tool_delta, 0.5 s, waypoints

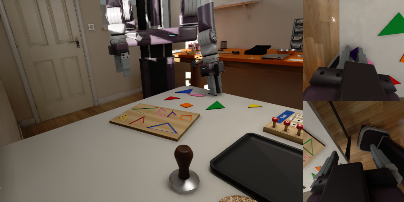R -139 159 817, 0 100 0, -44 0 90, 94. L 256 262 758, 13 97 -21, -84 0 -54, 24. Camera 277, -3 35 94, 100 8 0

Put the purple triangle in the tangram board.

R500500500 L511525478497499513495
